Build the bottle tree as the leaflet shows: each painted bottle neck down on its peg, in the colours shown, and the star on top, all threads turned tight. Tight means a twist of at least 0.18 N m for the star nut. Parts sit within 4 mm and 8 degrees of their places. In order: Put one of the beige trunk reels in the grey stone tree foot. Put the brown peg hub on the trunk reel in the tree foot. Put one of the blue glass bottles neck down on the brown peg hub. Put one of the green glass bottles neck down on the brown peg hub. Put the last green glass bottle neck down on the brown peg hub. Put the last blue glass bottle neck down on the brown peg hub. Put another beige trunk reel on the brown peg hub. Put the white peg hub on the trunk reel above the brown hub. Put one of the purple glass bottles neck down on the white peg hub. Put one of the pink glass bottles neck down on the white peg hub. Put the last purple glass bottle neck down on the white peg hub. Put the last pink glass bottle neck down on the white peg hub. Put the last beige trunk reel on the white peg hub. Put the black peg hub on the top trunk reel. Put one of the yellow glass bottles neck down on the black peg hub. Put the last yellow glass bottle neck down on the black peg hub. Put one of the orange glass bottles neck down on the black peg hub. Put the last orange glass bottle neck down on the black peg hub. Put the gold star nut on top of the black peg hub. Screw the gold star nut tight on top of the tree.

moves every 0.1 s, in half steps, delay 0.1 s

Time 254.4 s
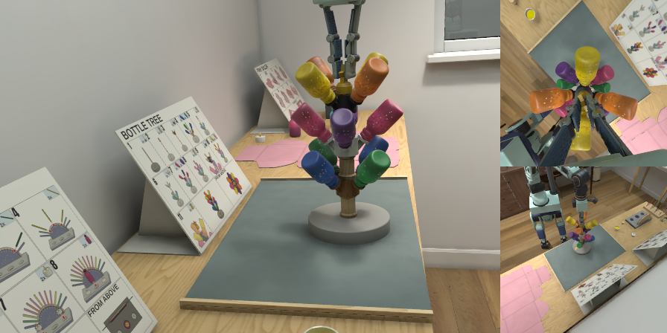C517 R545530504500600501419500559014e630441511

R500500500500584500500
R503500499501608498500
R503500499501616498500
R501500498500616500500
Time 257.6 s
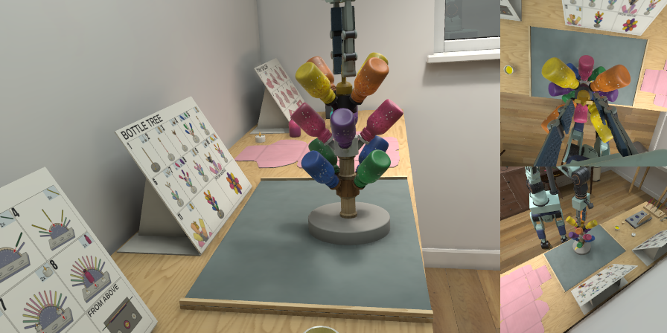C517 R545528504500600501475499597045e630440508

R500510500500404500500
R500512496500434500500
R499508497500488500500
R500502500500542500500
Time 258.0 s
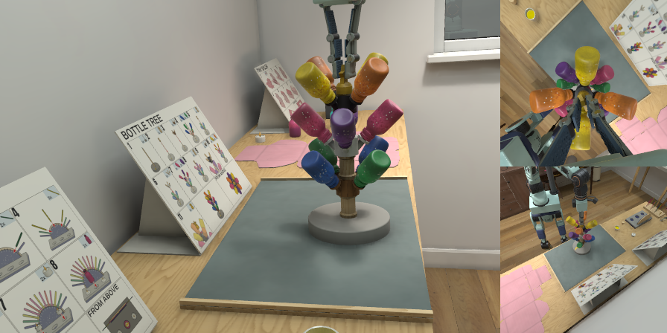C517 R545530504500600501419500558014e630441511

R500500500500584500500
R503500499500606500500
R503500499500616500500
R503500499498616499500
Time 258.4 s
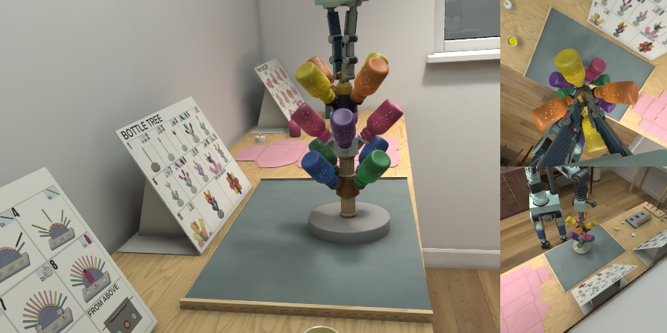C517 R544530504500600501461499592014e630440509

R501500498498618499500
R500500500500618500500
R500500500501616498500
R500500500500616500500
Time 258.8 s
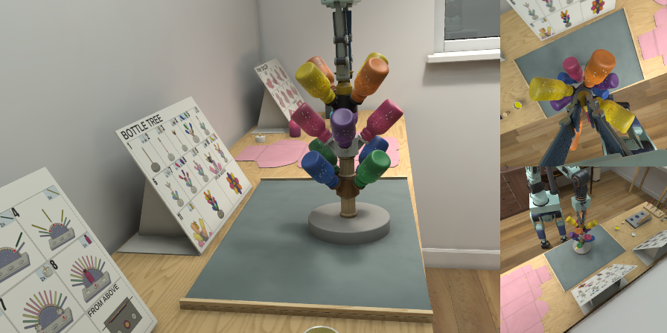C517 R545530504500600500546500589014e630440505

R500500500500618500500
R500500500500620500500
R500500500500616500500
R502500501500612500500
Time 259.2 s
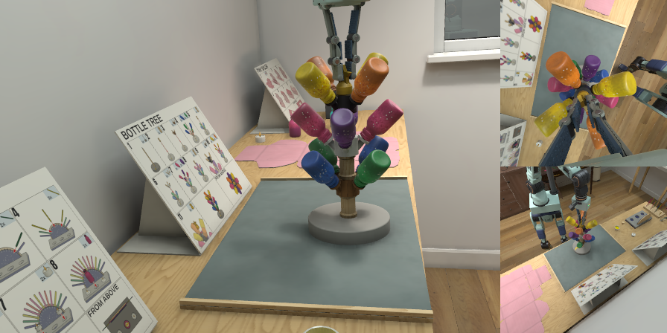C517 R545530504501600500598499520014e630440501

R502500501500594500500
R502500501501572498500
R502500501501540498500
hold
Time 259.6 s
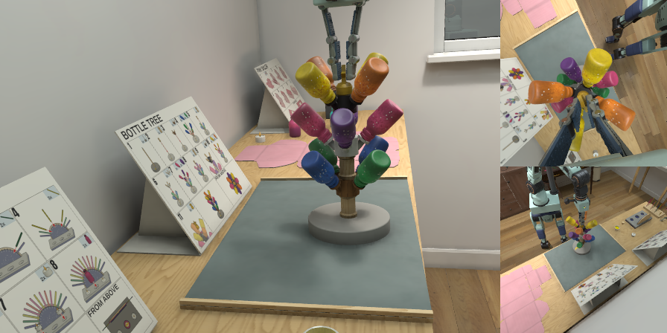C517 R544530504500600500588500452014e630440499

hold
R502496501500472500532
R502492501500442500500
R500490500499414502500
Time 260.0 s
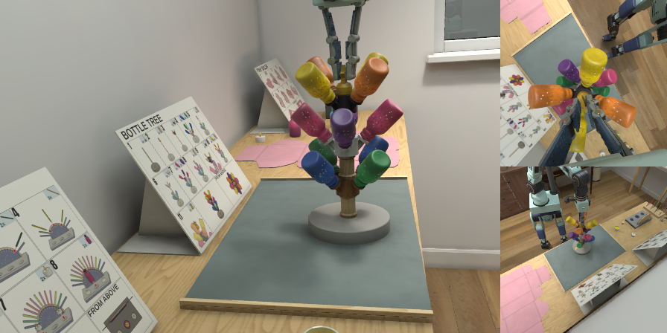C517 R545530504501600500589499454014e630440499

R498490499500394500500
R500492500500384500500
R500496500500382500500
R499500502500382500500
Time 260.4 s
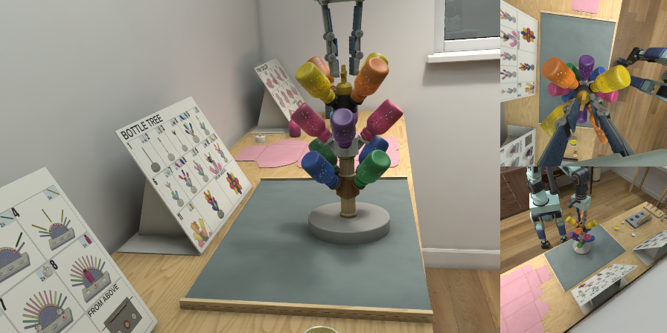C517 R545528504501600501597499526033e630440502

R498500499500384500500
R500500500500382500500
R500500500500382500500
R500500500500382500500
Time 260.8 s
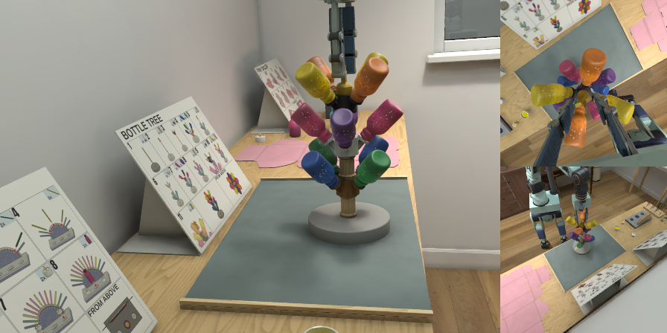C517 R545528504500600501541499591046e630440505

R500502500500382500468
R500506500500384500500
R500508500500386500500
R500510500500406500500
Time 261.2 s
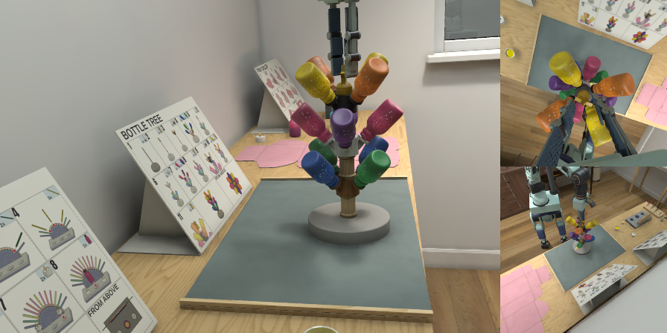C517 R545528504500600501455499589035e630440509

R500510496498436499500
R501508498500488500500
R500502500500542500500
R500500500500584500500
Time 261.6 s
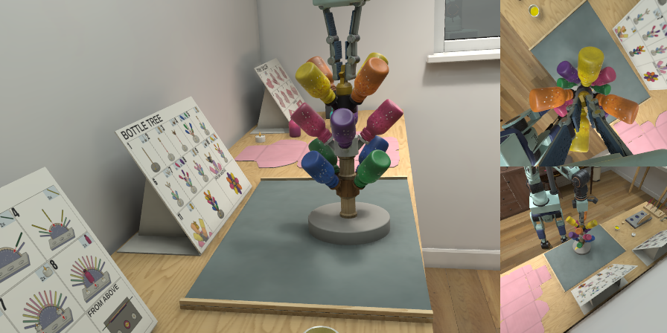C517 R545530504500600500420500560014e630441511

R500500500500606500500
R503500499500616500500
R503500499500618500500
R500500500500618500500
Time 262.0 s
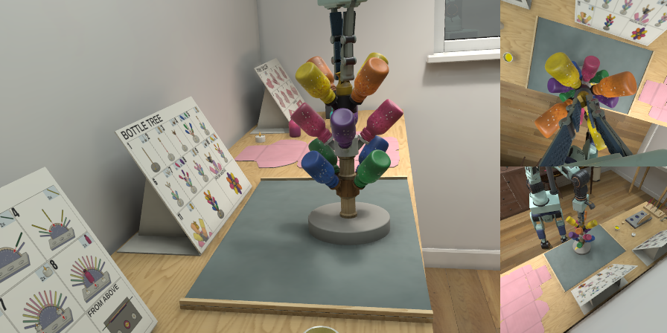C517 R545530504500600501481499598014e630440508

R500500500498618499500
R500500500498618499500
R500500500500618500500
R500500500501616498500
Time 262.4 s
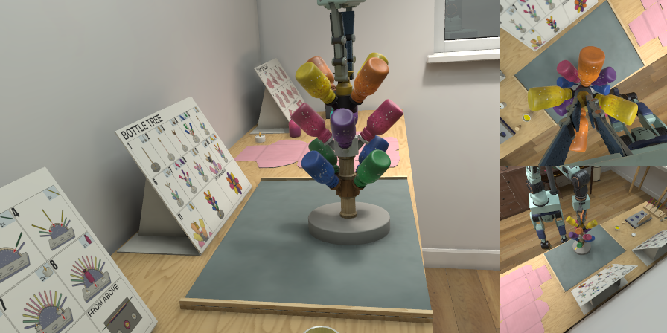C517 R545530504500600500564500576015e630440504

R500500500501616498500
R501500503500618500497
R501500503502616501496
R502500501500596500500
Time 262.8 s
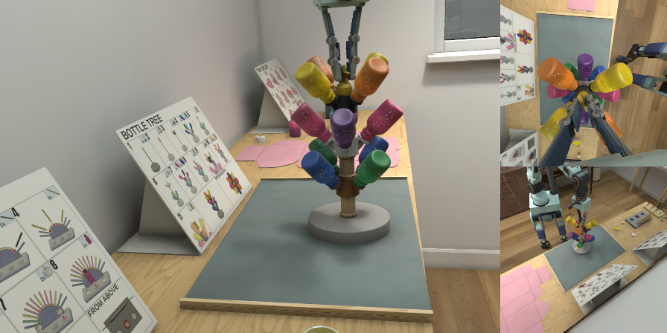C517 R544530504501600500600499499013e630440501

R503498499500566500535
R503494499500512500500
R500492500500458500500
R499490502500416500500
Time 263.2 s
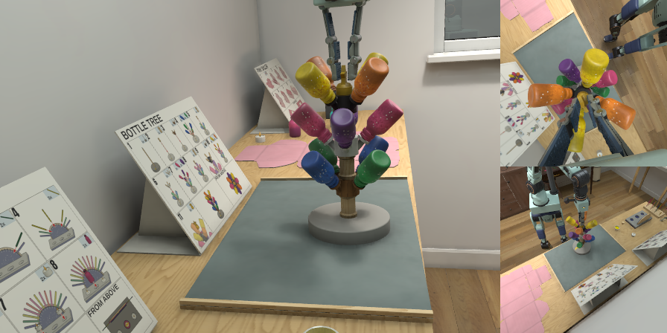C517 R545530504500600500589500455025e630440499

R500490500500394500500
R500492500500384500500
R498498499500382500500
R497500501500382500500
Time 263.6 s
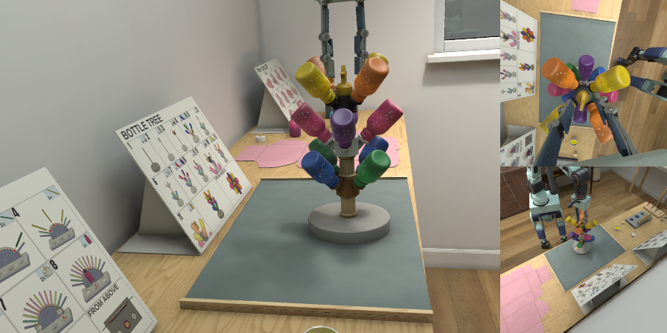C517 R545528504501600500597499525046e630440502

R500500500500382500500
R500500500500382500500
R500500500500384500500
R500500500500384500500
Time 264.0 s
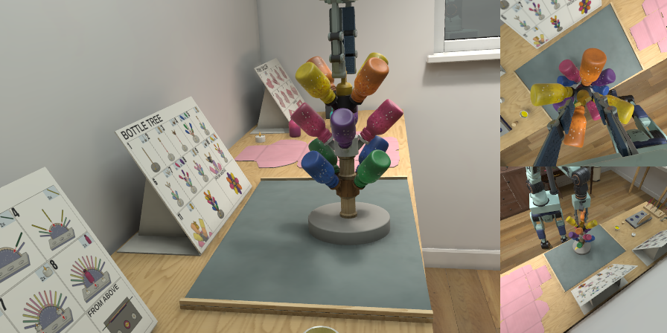C517 R545528504500600501541499591046e630440505

R500502500500384500467
R500504500500382500500
R500508500500384500500
R500510500500406500500
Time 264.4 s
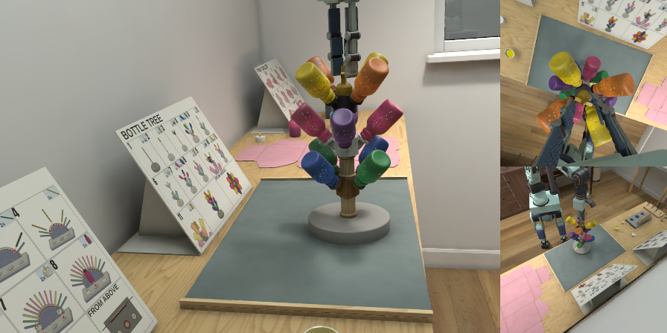C517 R545528504500600501455499589035e630440509

R500512496498434499500
R501508498498488499500
R500502500500542500500
R500498500500584500500
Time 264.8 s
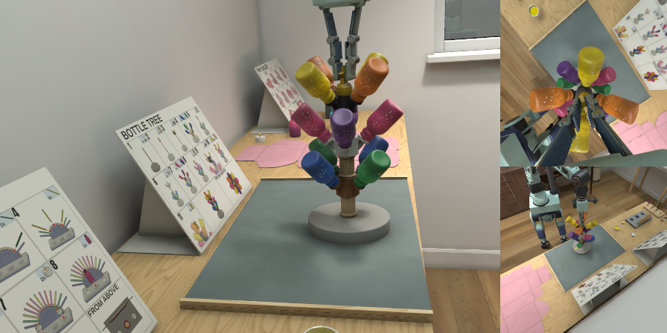C517 R545530504500600500420500560013e629441511

R501500498500608500500
R501500498500614500500
R501500498500616500500
R500500500500618500500
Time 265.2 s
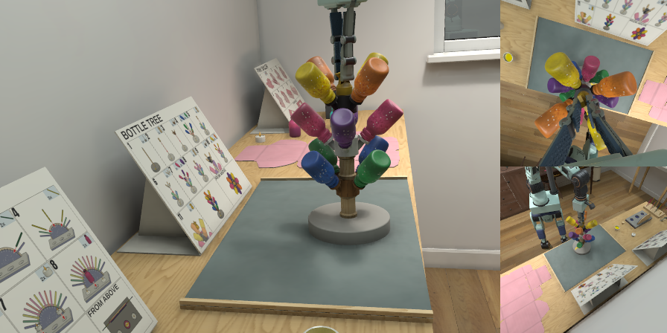C517 R544530504500600501481499598014e630440508

R500500500500618500500
R500500500498620499500
R502500501498618499500
R502500501500618500500
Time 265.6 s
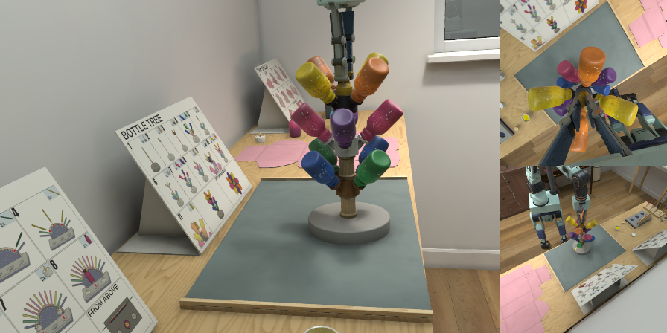C517 R545530504500600500564500577014e630440504

R502500501501616498500
R502500501501618498500
R502500501500612500500
R502500501500596500500
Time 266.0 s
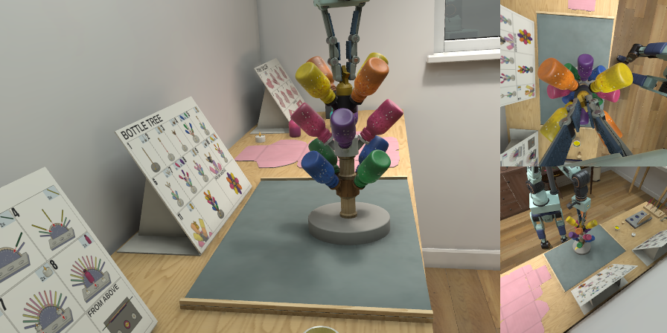C517 R544530504501600500600499499014e629440500

R502500501500570500500
R502500501500540500500
hold
hold
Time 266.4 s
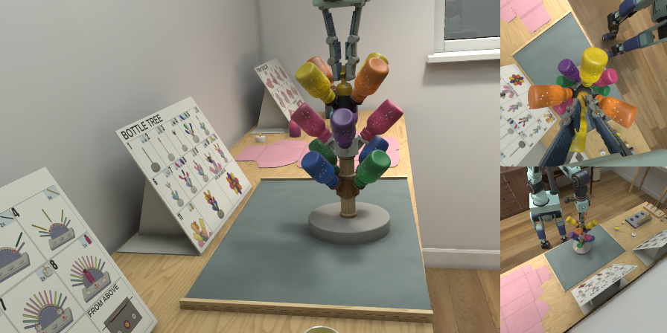C517 R545530504500600500585500447014e630440498

hold
R500496500501472498532
R498492499501442498500
R498490499500414500500
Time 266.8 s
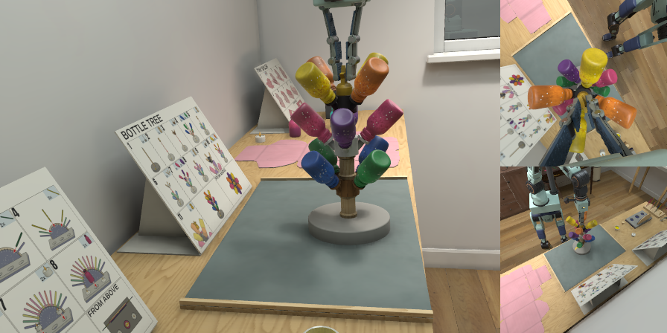C517 R545530504501600500589500454015e630440499

R500492500500394500500
R500494500500386500500
R500496500500384500500
R499498502500384500500
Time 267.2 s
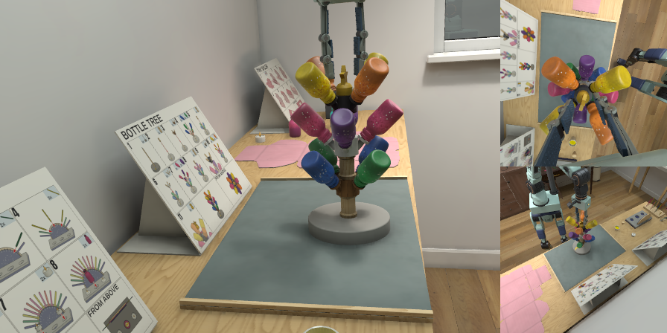C517 R545528504501600501596499527046e630440502

R500500500500384500500
R500502500500384500500
R500500500498384499500
R500500500498384499500
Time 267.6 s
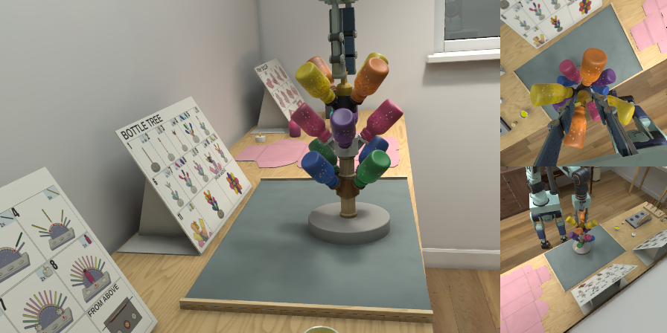C517 R545528504500600501540499592046e630440505

R500500500500386500460
R500504500500384500460
R500508500500386500460
R500512500500404500467
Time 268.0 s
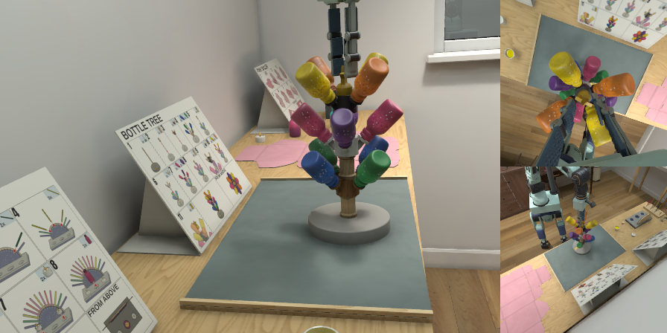C517 R545528504500600501455499590033e630440509

R499512497500428500500
R501506498500460500500
hold
hold
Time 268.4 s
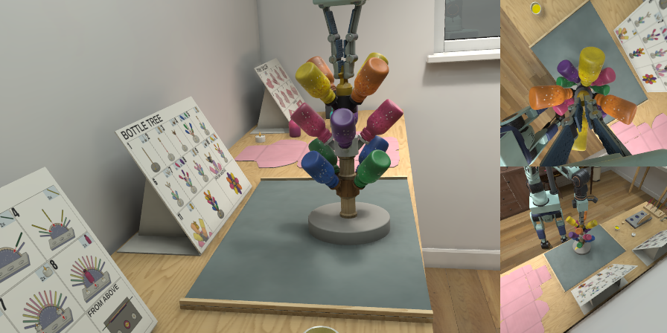C517 R544530504500600501415499553007e630441512

hold
hold
R501508498498528499500
R501508498498558499500
R501508498501586498500
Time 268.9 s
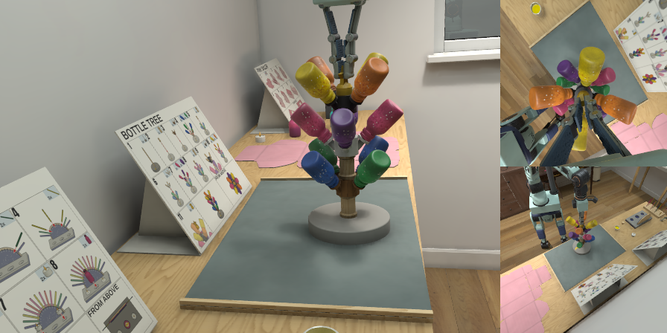C517 R544530504500600501419499559007e630441511

R501508498501602498500
R501508498500594500500
R500510500500576500500
R500510500498556499500
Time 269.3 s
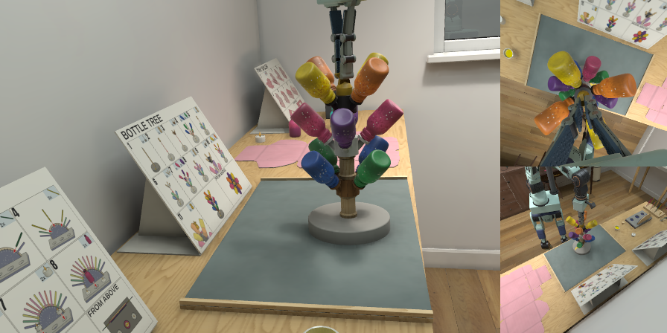C517 R545530504500600501472499596007e630440508

R500510500498544499500
R500510500500538500500
R500508500501534498500
R500508500501524498500
